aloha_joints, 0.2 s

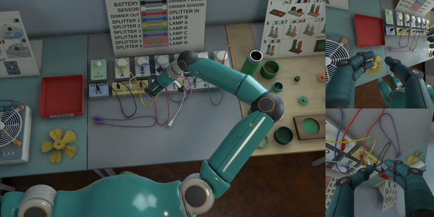R joints 131 78 -104 105 -48 52 74, 513 -124 172, 4 54 -84, -82 49 28, 21, tips 0 -20 145, 12 18 147, -12 19 147. L joints 149 121 -104 112 -55 77 -72, 436 361 277, 32 -47 -82, -16 -88 45, 21, tips 0 19 146, 12 -18 146, -12 -19 147. Torso joints 391. Base. Camera -19 -120 1270, 37 -3 -93, -8 -100 0
[2.606, 2.113, -1.821, 1.959, -0.964, 1.337, -1.263, 0.17, 0.000, 0.019, 0.146, 0.012, -0.018, 0.146, -0.012, -0.019, 0.147, 2.286, 1.358, -1.807, 1.839, -0.840, 0.906, 1.291, 0.17, 0.000, -0.020, 0.145, 0.012, 0.018, 0.147, -0.012, 0.019, 0.147, 0.391, 0.000, 0.000, 0.000]

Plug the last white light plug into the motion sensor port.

[2.606, 2.113, -1.821, 1.959, -0.964, 1.336, -1.263, 0.16, 0.000, 0.019, 0.145, 0.012, -0.019, 0.146, -0.012, -0.019, 0.147, 2.253, 1.389, -1.815, 1.791, -0.695, 1.036, 1.379, 0.17, 0.000, -0.020, 0.145, 0.012, 0.018, 0.147, -0.012, 0.019, 0.147, 0.391, 0.000, 0.000, 0.000]
